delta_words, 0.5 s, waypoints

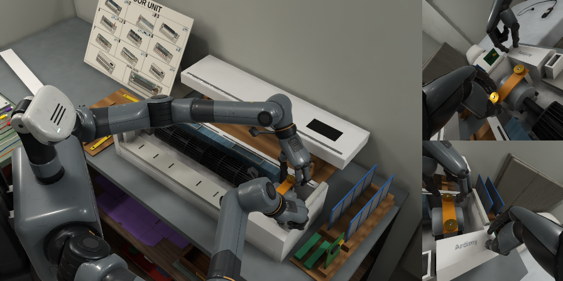R 209 1019 739, -2 99 17, 99 1 10, 4, tips 17 32 124, 25 61 125, 6 44 75, -13 40 67. L 242 1022 903, 3 100 0, -58 2 82, 36, tips 18 -21 123, 26 -73 125, 6 -73 124, -13 -41 66. Base. Camera 1165, 0 69 72, 100 0 0

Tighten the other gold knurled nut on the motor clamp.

R right 1 down 7 tipaway 0 close 1t501500500i500501500m500500500r500500501 L right 1 up 2 tipaway 0 close 1t500500500i500500500m500501501r500500500 B500500500
